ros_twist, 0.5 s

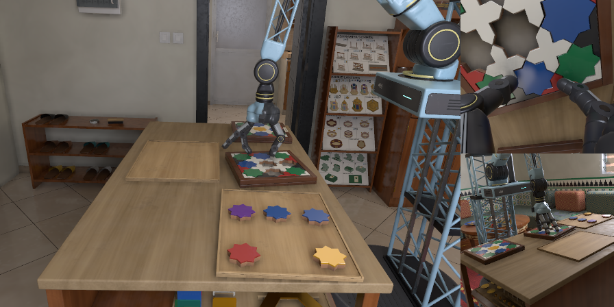R 575 -14 50, 0 0 -100, 98 -18 0, 59, tips 0 -42 176, 30 125 157, 0 41 178, -30 123 159. Base. Camera 680 1173 466, 0 -94 -34, -100 -2 4

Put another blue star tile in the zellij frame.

twist: {linear: {x: -0.011, y: 0.039, z: 0.051}, angular: {x: 0.00, y: 0.00, z: -0.01}}
gripper: {position: 0.058}
thumb: {thumb_x: 0.000, thumb_y: 0.000, thumb_z: 0.000}
index: {index_x: 0.000, index_y: 0.000, index_z: 0.000}
middle: {middle_x: 0.000, middle_y: -0.003, middle_z: -0.001}
ring: {ring_x: 0.000, ring_y: 0.003, ring_z: -0.004}
cmd_vel: {linear: {x: 0.000, y: 0.000}, angular: {z: 0.000}}
